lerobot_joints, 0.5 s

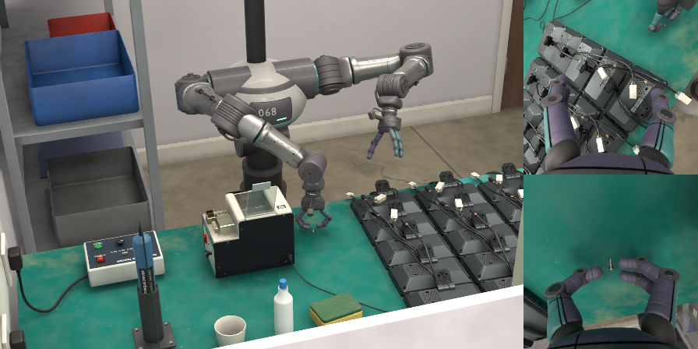R joints 102 -8 49 67 123 58 -10, 368 29 768, 0 0 -100, -33 -94 0, 15, tips 0 -14 84, 8 13 85, -8 13 85. L joints 129 78 61 126 89 55 -111, 349 216 931, 55 -33 -77, -82 -41 -41, 83, tips 0 50 96, 8 -49 97, -8 -49 97. Torso joints 229. Camera 2035 -517 1912, -84 21 -49, 26 96 -3
{"right_j1.pos": 102.5, "right_j2.pos": -8.3, "right_j3.pos": 48.6, "right_j4.pos": 66.5, "right_j5.pos": 123.0, "right_j6.pos": 58.0, "right_j7.pos": -10.5, "right_grip.pos": 18, "right_thumb_x.pos": 0.0, "right_thumb_y.pos": -13.6, "right_thumb_z.pos": 84.2, "right_index_x.pos": 7.6, "right_index_y.pos": 12.9, "right_index_z.pos": 84.9, "right_middle_x.pos": -7.6, "right_middle_y.pos": 12.9, "right_middle_z.pos": 84.9, "left_j1.pos": 129.3, "left_j2.pos": 78.2, "left_j3.pos": 60.7, "left_j4.pos": 126.1, "left_j5.pos": 89.5, "left_j6.pos": 54.7, "left_j7.pos": -111.1, "left_grip.pos": 100, "left_thumb_x.pos": 0.0, "left_thumb_y.pos": 49.9, "left_thumb_z.pos": 95.6, "left_index_x.pos": 7.6, "left_index_y.pos": -49.3, "left_index_z.pos": 96.8, "left_middle_x.pos": -7.6, "left_middle_y.pos": -49.4, "left_middle_z.pos": 96.7, "t1.pos": 229.1}

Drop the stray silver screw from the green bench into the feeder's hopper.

{"right_j1.pos": 100.4, "right_j2.pos": -8.8, "right_j3.pos": 47.8, "right_j4.pos": 64.9, "right_j5.pos": 122.4, "right_j6.pos": 57.1, "right_j7.pos": -9.9, "right_grip.pos": 17, "right_thumb_x.pos": 0.0, "right_thumb_y.pos": -11.5, "right_thumb_z.pos": 84.0, "right_index_x.pos": 7.6, "right_index_y.pos": 11.4, "right_index_z.pos": 84.7, "right_middle_x.pos": -7.6, "right_middle_y.pos": 11.4, "right_middle_z.pos": 84.7, "left_j1.pos": 129.2, "left_j2.pos": 78.1, "left_j3.pos": 60.7, "left_j4.pos": 126.0, "left_j5.pos": 89.5, "left_j6.pos": 54.7, "left_j7.pos": -111.1, "left_grip.pos": 100, "left_thumb_x.pos": 0.0, "left_thumb_y.pos": 49.8, "left_thumb_z.pos": 95.6, "left_index_x.pos": 7.6, "left_index_y.pos": -49.1, "left_index_z.pos": 96.4, "left_middle_x.pos": -7.6, "left_middle_y.pos": -49.3, "left_middle_z.pos": 96.3, "t1.pos": 229.1}
